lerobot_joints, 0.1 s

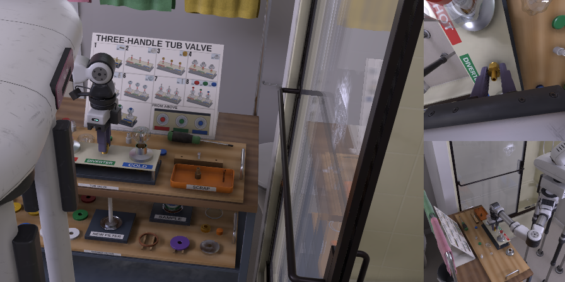R joints -32 86 88 124 92 94 -167, 584 -196 933, 0 0 -100, 97 -26 -1, 21. Torso joints 676. Base. Camera -644 -339 1700, 85 -10 -52, -8 -99 7
{"j1.pos": -32.5, "j2.pos": 85.9, "j3.pos": 87.8, "j4.pos": 124.5, "j5.pos": 91.9, "j6.pos": 94.4, "j7.pos": -167.0, "grip.pos": 19, "t1.pos": 675.9, "forward.pos": 0.0, "left.pos": 0.0, "turn_left.pos": 0.0}

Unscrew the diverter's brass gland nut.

{"j1.pos": -32.4, "j2.pos": 86.1, "j3.pos": 87.9, "j4.pos": 124.4, "j5.pos": 91.9, "j6.pos": 94.5, "j7.pos": -166.8, "grip.pos": 33, "t1.pos": 675.9, "forward.pos": -0.1, "left.pos": 0.0, "turn_left.pos": 0.0}
